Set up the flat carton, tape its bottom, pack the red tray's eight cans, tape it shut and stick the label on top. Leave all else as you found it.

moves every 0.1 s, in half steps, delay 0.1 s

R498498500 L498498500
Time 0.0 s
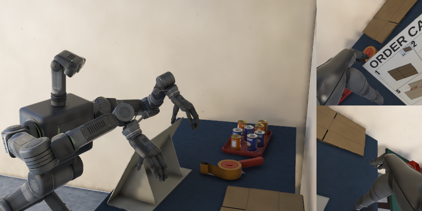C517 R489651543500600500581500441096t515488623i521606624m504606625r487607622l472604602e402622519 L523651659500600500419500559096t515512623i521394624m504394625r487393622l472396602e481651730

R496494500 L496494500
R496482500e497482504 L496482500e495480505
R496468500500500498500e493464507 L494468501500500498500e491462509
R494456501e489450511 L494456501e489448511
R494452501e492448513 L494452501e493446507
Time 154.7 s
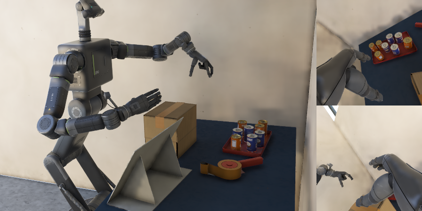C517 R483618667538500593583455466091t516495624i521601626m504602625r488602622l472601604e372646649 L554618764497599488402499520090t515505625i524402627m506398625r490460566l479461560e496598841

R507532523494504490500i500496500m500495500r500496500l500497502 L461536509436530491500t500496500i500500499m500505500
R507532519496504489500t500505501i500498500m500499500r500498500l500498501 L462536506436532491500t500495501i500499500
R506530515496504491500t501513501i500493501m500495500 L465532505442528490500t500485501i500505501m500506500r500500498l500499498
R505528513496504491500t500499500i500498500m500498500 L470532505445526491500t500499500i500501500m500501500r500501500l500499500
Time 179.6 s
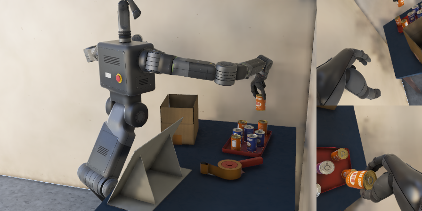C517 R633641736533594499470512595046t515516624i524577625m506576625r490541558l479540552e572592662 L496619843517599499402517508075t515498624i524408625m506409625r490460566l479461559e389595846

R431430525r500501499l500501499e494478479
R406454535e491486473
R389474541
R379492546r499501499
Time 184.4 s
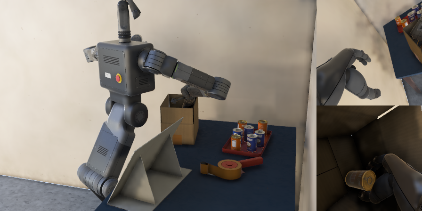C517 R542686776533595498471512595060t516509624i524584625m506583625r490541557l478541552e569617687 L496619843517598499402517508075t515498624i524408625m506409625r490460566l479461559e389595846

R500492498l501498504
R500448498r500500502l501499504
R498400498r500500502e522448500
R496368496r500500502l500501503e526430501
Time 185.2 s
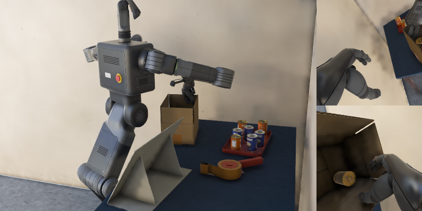C517 R541657775533594498471512595064t515507624i524586625m507586625r490540565l479539559e574602687 L496619843517598499402517508075t515498624i524408625m506409625r490460566l479461559e389595846

R538408486502516504500
R576446479505530509500
R607476474507542511500e497480431
R628496470507550511500
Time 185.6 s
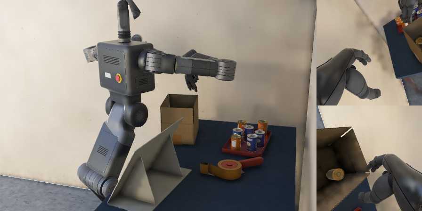C517 R548639773530595497480510597064t515507624i524586625m507586625r490540566l479539560e576593682 L495619843517598499402517508075t515498624i524408625m506409625r490460566l479461559e389595846

R632498469509550511500
R634500467509552511500
R632500469509552511500
R632502469509552511500
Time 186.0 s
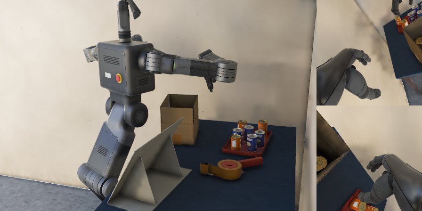C517 R573639767520598493514504599064t515507624i524586625m507586625r490540566l479539560e574592669 L496619843517598499402517508075t515498624i524408625m506409625r490460566l479461559e389595846

R632502469509550511500
R630500469509550511500e497494488
R630500469509550511500
R630500469507552511500
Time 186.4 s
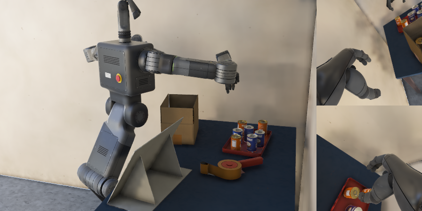C517 R599639761509599494547501588064t515507624i524586625m507586625r490540566l479539560e573592664 L496619843517598499402517508075t515498624i524408625m506409625r490460566l479461559e389595846

R630500469507552511500
R626504470507548509500
R617512471509546509500
R601530476507540507500
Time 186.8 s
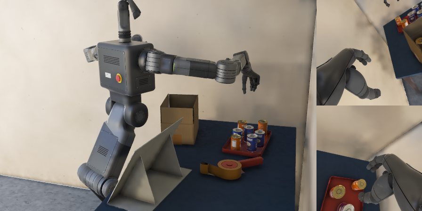C517 R625640755499600498574502567064t515507624i524586625m507586625r490540566l479539560e574592668 L496619843517598499402517508075t515498624i524408625m506409625r490460566l479461559e389595846

R576550481506532505500
R550578487504520502500e503526532
R527600493502512502500e499534528
R510618497e495544528
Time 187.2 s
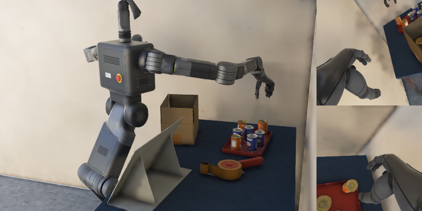C517 R641649751494600503587504548064t515507624i524586625m507586625r490540566l479539560e575596675 L496619843517598499402517508075t515498624i524408625m506409625r490460566l479461559e389595846

R500618500e491550525
R496580500e492534515
hold
hold
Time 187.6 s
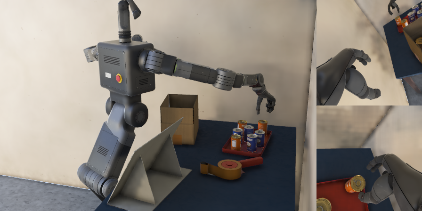C517 R643671751493600503588505546064t515507624i524586625m507586625r490540566l479539560e574604680 L496619843517598499402517508075t515498624i524408625m506409625r490460566l479461559e389595846

R498496500
hold
hold
R498536498
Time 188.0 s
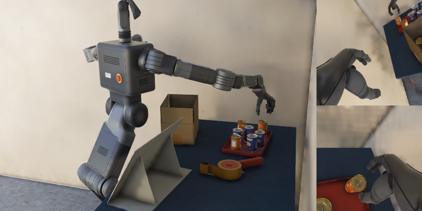C517 R643672751494600503588504546064t515507624i524586625m507586625r490540566l479539560e574604680 L496619843517598499402517508075t515498624i524408625m506409625r490460566l479461559e389595846

R498570498
R496584498
R500560500500500498500
R498534498
